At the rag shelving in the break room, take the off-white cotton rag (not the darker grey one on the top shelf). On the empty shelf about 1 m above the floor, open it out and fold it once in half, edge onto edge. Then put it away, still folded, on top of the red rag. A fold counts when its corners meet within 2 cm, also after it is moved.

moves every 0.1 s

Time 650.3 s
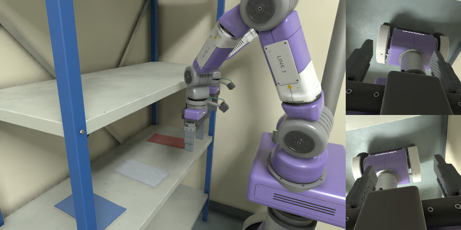C519 R546588513500600500543500590094e606485504 L522591437500600500543500590094e551484387

hold
R500503500 L500503500
R500510500e499509500 L500510500e500509500
R500518500e500518500 L500518500e500518500
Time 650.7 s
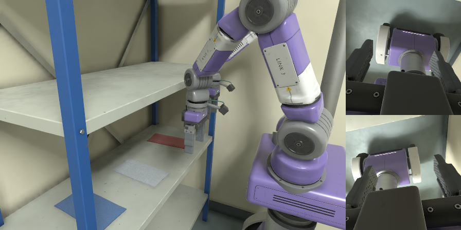C519 R546591513500600500543500591094e606486504 L522594437500600500543500590094e551485388

R500521500e501522500 L500521500e501522500
R500518500e502521500 L500518500e502521499
R500512500e502515499 L500512500e501515498
hold
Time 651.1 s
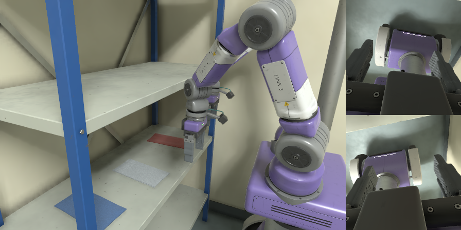C519 R546598513500600500543500591094e606495504 L522601437500600500543500590094e552494387

hold
hold
hold
hold
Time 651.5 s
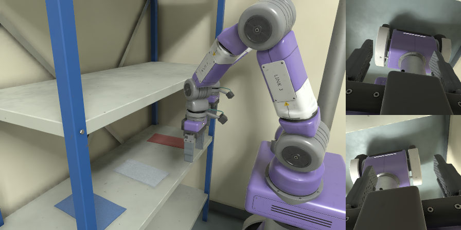C519 R546598513500600500543500591094e606495504 L522601437500600500543500590094e551494387

R499502497501498500500 L500496497500500501500
R498503493503496501500 L500490494501500502497
R497504487505494502500 L500482490502500503500
R496505482506492502500 L500476485502500504493
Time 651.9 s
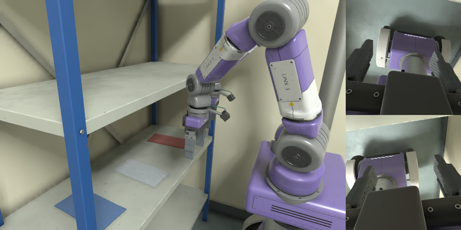C519 R545599509498600505536496593094e606495503 L522595433496600502543500590094e556492383

R494507477508489502500 L500469481503500506500
R493509474510487503500 L499463478503501506491
R493509472510487503500 L500461476503501506500
R493509472510487503497 L499461477503500507497
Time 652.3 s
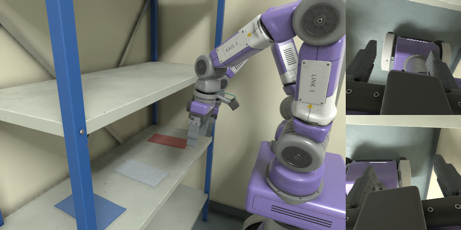C519 R543603498492598519519483597094e601494497 L522579424487599507544500590080e572490370

R492508472510486503500 L499461477504500507500
R492508472510486503500 L500460477504500507496
R492509472510486503500 L500460477503500507500
R492509471510486503500 L499461477503500507497
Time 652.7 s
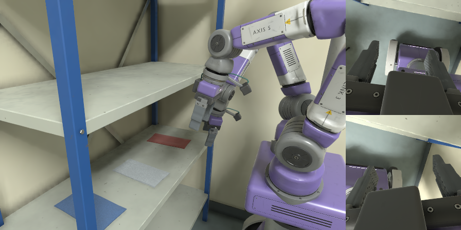C519 R539607485482593531499468595091e594494488 L522561414476596512544499590073e589493358

R492508471510486504500 L499461477503501507500
R492508471511487504500 L500461476503501507496
R492508472511487503500 L500460477503500507500
R491508472510486503500 L499460477503500507496
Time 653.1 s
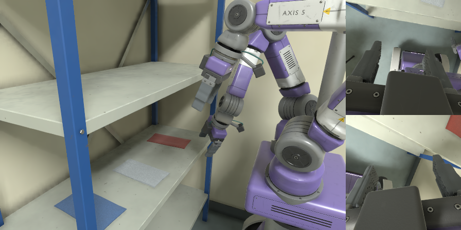C519 R536610473470586541482453586091e585496475 L521544403466592517544500590065e601499351

R491508471510486503500 L499460477503500507500
R491509470510486503497 L499460477504500507497
R490510472510487503500 L498461477504500507500e508509490
R488512474510487503500 L498461478503500507496e504508491
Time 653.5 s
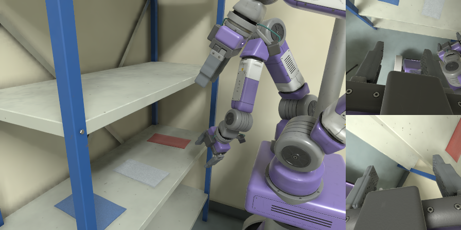C519 R532615460457578546468440573091e579500460 L521526393456587523545499589058e607503346

R485516475510486503500 L497461478503500507500
R483520477510486503500 L496462478504501508495
R480523480510486503500 L495462479504501508500
R478526482510486503500 L494462480504500509495
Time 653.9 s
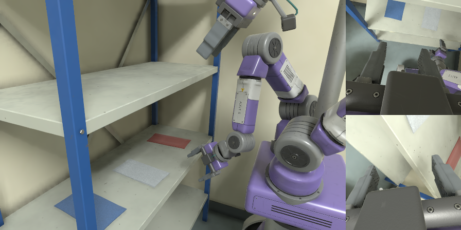C519 R524624450444568547457428555088e571511445 L520509384446580528546500589048e608505344

R475530485510486503500 L492463481504500509500
R473533487510487503497 L491464481505500509497
R474532489509488503500 L491469484504500508500
R477528493507490503500 L493474488503500507500
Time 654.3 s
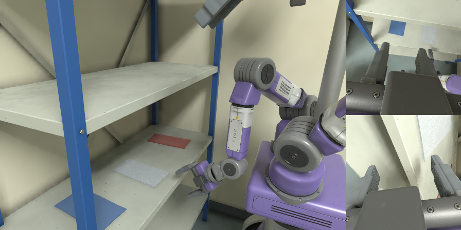C519 R512638445433559545453419535085e564528432 L516494376437570533546500589045e606505343

R483520496504493502500 L495482492502500505500
R490512499503496501500 L497490495502500503500
R496506500 L498495498
hold
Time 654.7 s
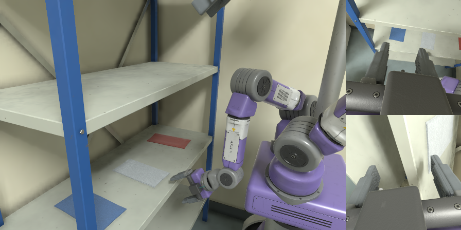C519 R509642444429556543452417529085e561536429 L515490374434567534546500589045e604505343

R500500500
hold
R499500500
R496501502
R492502505500500500503
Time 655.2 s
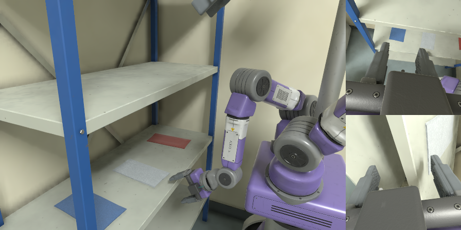C519 R507643445430556543452417529085e561536430 L515490374434567534546500589045e604505343

R486504509501499501500
R480506512501499502504
R476507514
R475508514501500501500
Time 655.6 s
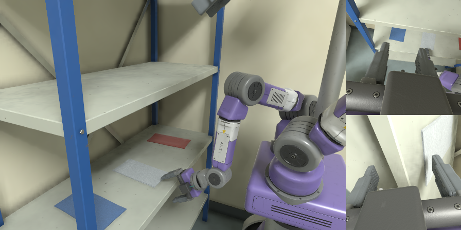C519 R498645450428554543453416528089e557540433 L515490374434567534546500589045e604505343

R477509513501500502500
R482511510
R490510506
R498508502
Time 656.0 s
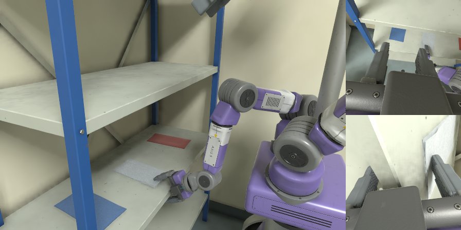C519 R492649454427553544455415527090e554546436 L515490374434567534546500589045e604505343

R503505498501499501500
R508504496501499501500
R514504494500499501500
R518504492500498501500
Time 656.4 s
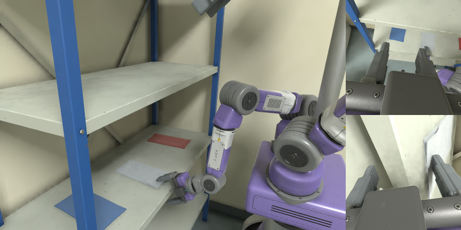C519 R495650452425549543458413525090e554547433 L515490374434567534546500589045e604505343

R519504492501498501500
R519504492501499500500e507503486
R519504491501499500500
R519504492501498501500
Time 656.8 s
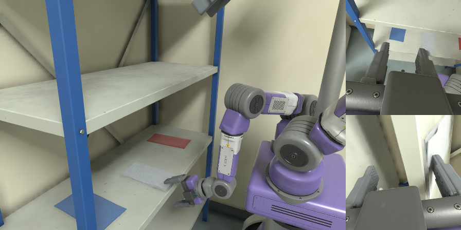C519 R503650449422546543460411522090e557548428 L515490374434567534546500589045e604504343

R516504493
R512503495500499499482
R506500498
R501496500499500499464
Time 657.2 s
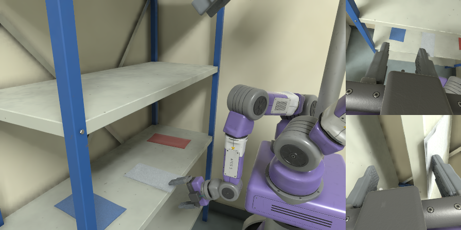C519 R506649447421545542460411521084e559548426 L515490374434567534546500589045e605505343

R498493501
R497491502500500500460
R498493502500500499466
R499494502500500498461
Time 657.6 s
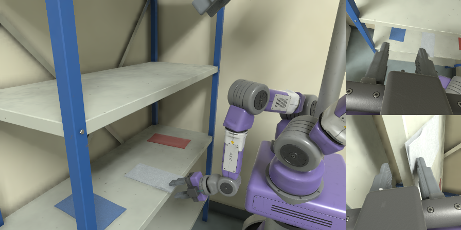C519 R504644448420543542462410521036e559545427 L515490374434567534546500589045e605504343

R500497501
R502499501499500497471
R502498500
R500498501
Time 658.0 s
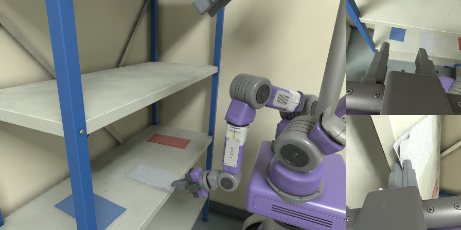C519 R504640448421544542461410520004e560541427 L515490374434567534546500589045e605505343

R499501502
R500500501
R501499501
R502500500
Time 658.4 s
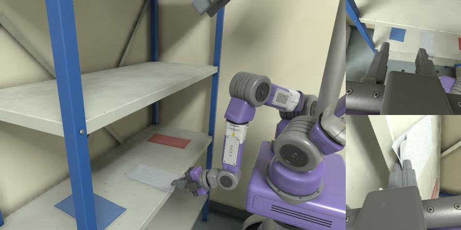C519 R504639448421544542461410521003e560539428 L515490374434567534546500589045e604505343

hold
hold
hold
R502497499499499498500
R503491498
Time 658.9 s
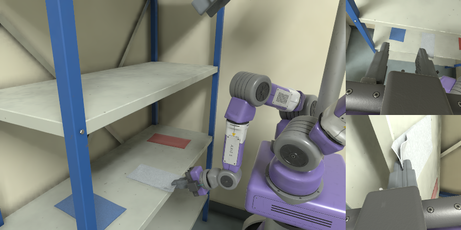C519 R505639448421545542460411521003e561538428 L515490374434567534546500589045e604505343

R503482497499498498500
R503473495499498498500
R502468491499499498500
R500467487499501498500
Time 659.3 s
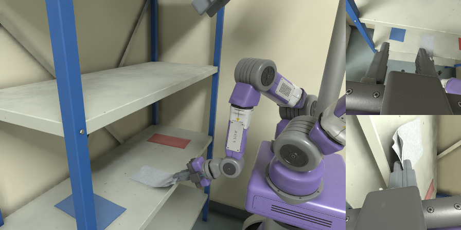C519 R506628446421548539457412522003e565527432 L515490374434567534546500589045e604505343

R498466482499503498500e521471503
R496465478499504497500e521474502
R495465476498504497500
R495465476498504497500 L500500500
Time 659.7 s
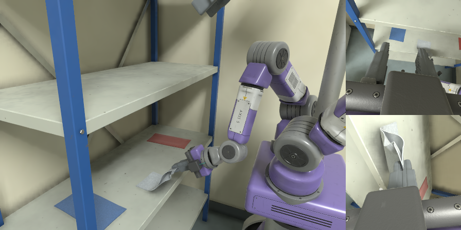C519 R504611436426553542454415526003e575513434 L515490374434567534546500589045e604505343

R495466475497503495500
R495465472496502493500
R495465469495500491500
R495466467494498489500
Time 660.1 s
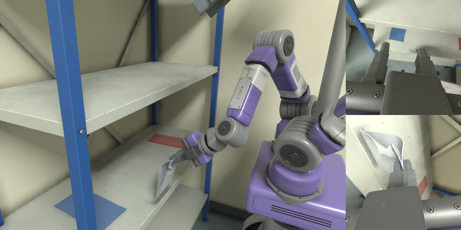C519 R503598424433562541447421532003e578508439 L515490374434567534546500589045e604505343

R494467466493496487500
R495467465493495487500
R496470468493496488500
R497475473494496489500
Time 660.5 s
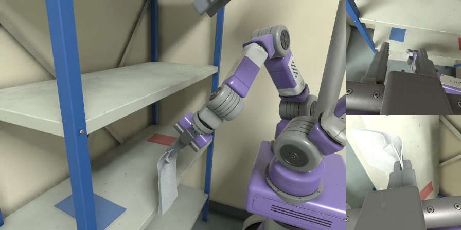C519 R501584410444577530432436536003e577506445 L515490374434567534546500589045e605505343

R497483481496497492500
R498491489497498496500
R499496495499499498500
hold
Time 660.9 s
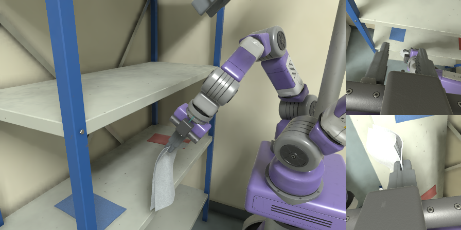C519 R500578404449583525426444536003e575507445 L515490374434567534546500589045e604505343

hold
hold
hold
hold
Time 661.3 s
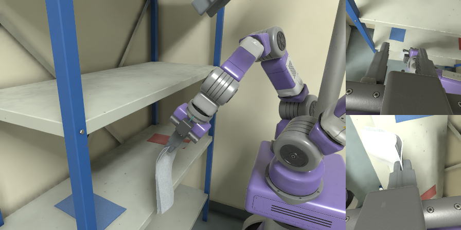C519 R500578404450583525426444536003e575508445 L515490374434567534546500589045e604505343

hold
hold
hold
hold
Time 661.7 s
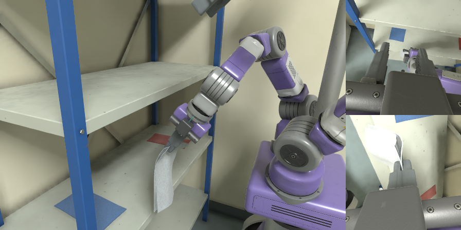C519 R500578404450583525426444536003e575508445 L515490374434567534546500589045e604505343

hold
hold
hold
hold
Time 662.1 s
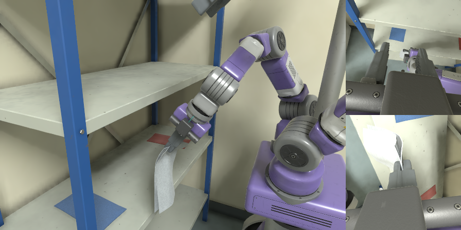C519 R500578404450583525426444536003e575508445 L515490374434567534546500589045e604505343

hold
hold
hold
hold
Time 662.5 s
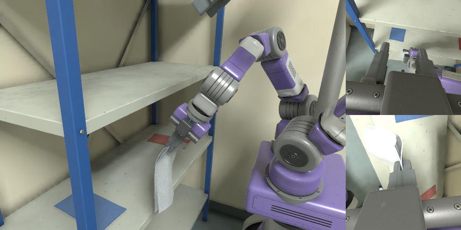C519 R500578404450583525426444536003e575508445 L515490374434567534546500589045e604505343

hold
hold
R503497504
R506493510500500501500
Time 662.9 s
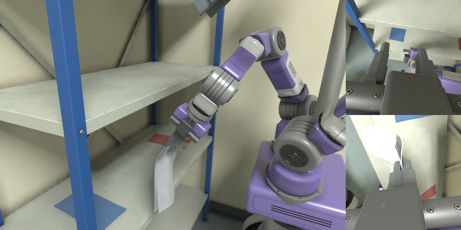C519 R501577405449583525426444536003e576506447 L515490374434567534546500589045e604505343

R510487520501500502500
R514482528501500503500
R518477535502499503500
R522474539502499503500
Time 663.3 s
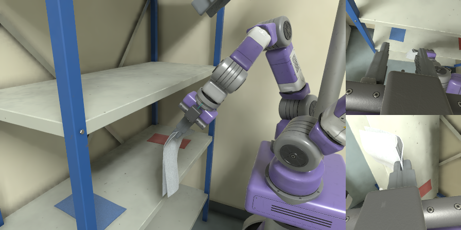C519 R506570416446580526428440535003e583498455 L515490374434567534546500589045e604505343

R523473541502499503500
R522473542502500504500
R521473542502500504500
R522472541503500504500
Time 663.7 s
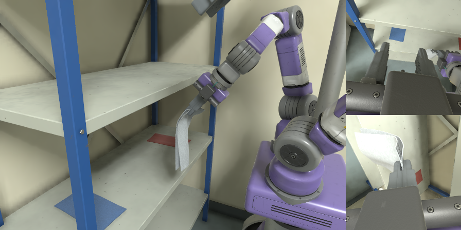C519 R516559434440576527431435532003e599490470 L515490374434567534546500589045e604505343

R521469540503500504500
R518466537503500505500
R514459532504502506500
R509453526506504508500
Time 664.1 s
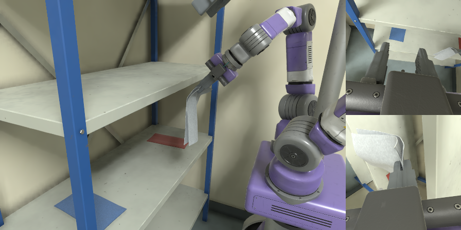C519 R524543450435570530437428530003e615487482 L515490374434567534546500589045e604505343

R501448515507505510500
R495446506507505510500
R490445498507506511500
R486446493507507512500
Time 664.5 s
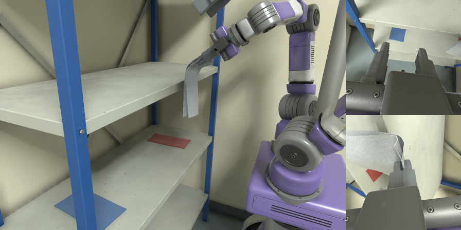C519 R522520454428556542451417527003e618487482 L515490374434567534546500589045e604505343

R484446489508508512500
R484447488508507511500
R482448489508506511500
R477449493507506512500
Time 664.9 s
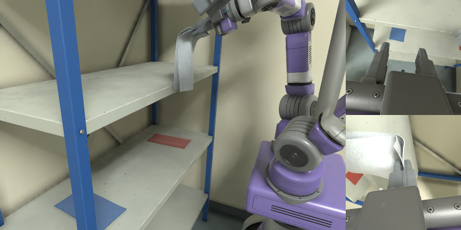C519 R516497450426539555467408521003e608487472 L515490374434567534546500589045e605505343

R468456501507504511500
R460466510506502510500
R455481520504499508500
R453493526503496505500
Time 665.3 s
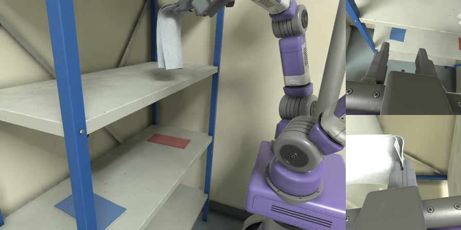C519 R500482453424524560481403515003e598490466 L515490374434567534546500589045e605505343

R453501529503495503500
R454505530502495503500
R454507530501494502500
R454507531501494502500
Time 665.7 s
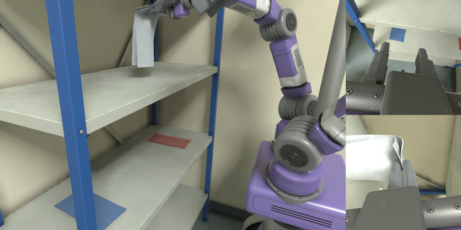C519 R480483466419520555484402512003e590493469 L515490374434567534546500589045e605505343

R454507531502494502500
R454507530502494502500
R455509530501494502500
R460512527501495502500
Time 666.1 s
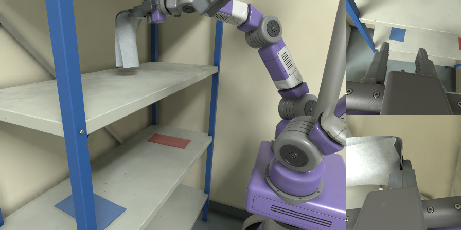C519 R461486479414517549485401509003e579499473 L515490374434567534546500589045e605505343

R480519514500496500500
R501526500499498498500
R516525491498499497500
R522524487498499496500
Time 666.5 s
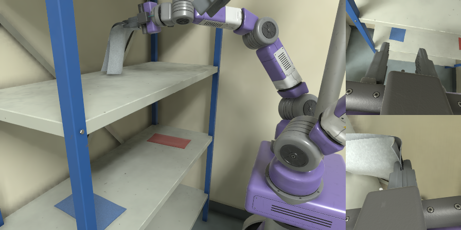C519 R459495481413519545483402509003e580499476 L515490374434567534546500589045e604505343

R524523486498500495500
R526522485497500494500
R526521484497500494500
R525522484496500494500
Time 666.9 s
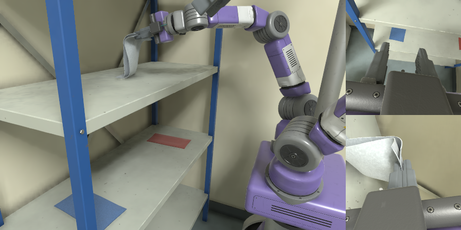C519 R470505475415527544476404512003e589494478 L515490374434567534546500589045e604505343

R524524484496500493500
R523526484496500491500
R522527485496500491500
R521527485495500491500
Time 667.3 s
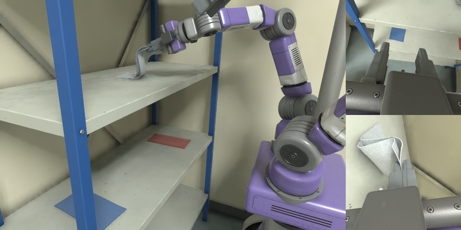C519 R480516468418539542465408518003e595492478 L515490374434567534546500589045e604505343

R518527487495500491500
R516527489495501491500
R514526492495500491500
R512524495496500492500
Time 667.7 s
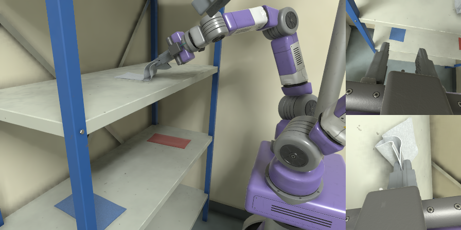C519 R488528463425554539452416525003e597491479 L515490374434567534546500589045e604505343

R512521499497500493500
R513519500497500494500
R511515501498500496500
R508511502498500497500
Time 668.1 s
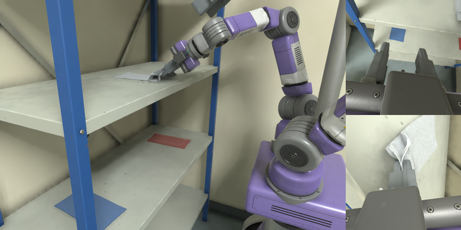C519 R493535463429560537447420528003e598490480 L515490374434567534546500589045e604505343

R504506502
hold
hold
R500500500
R500500500500500500510
R500500500500500500507
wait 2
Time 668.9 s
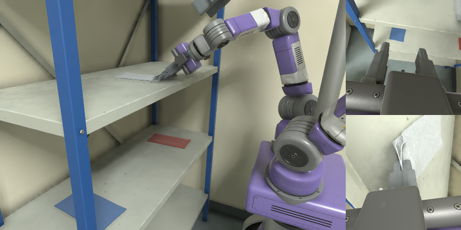C519 R494537463430561536446421529003e599490481 L515490374434567534546500589045e604505343

hold
hold
R500500500500500500508
R500499500
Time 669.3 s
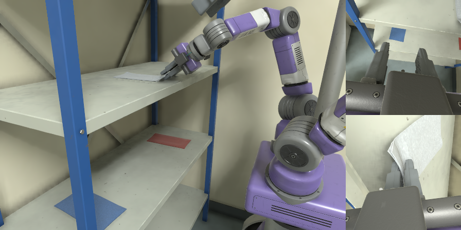C519 R494537464430562536446421529010e599490481 L515490374434567534546500589045e604505343

hold
R500498500
R501499499
R506499497
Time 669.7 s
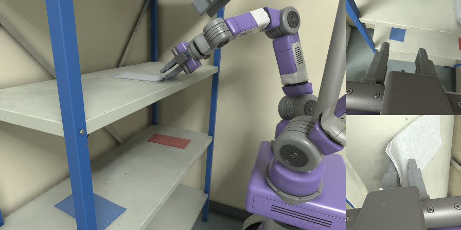C519 R494536463430562536446421529018e599490481 L515490374434567534546500589045e604505343

R511499494
R517499491
R522496488500500500505
R524485486499499499500
